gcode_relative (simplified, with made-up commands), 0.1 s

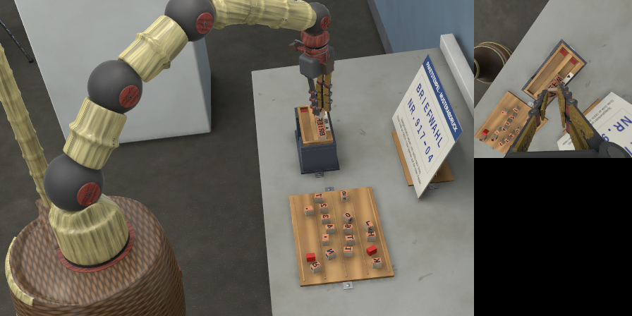R 748 219 169, -1 -1 -100, 94 34 -1, 21. Camera 6 -1232 1385, 24 73 -64, 90 -41 -13

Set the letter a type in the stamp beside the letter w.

G91 G1 X3.5 Y11.0 Z-2.5 A-0.1 B0.0 C-9.7 S13.5
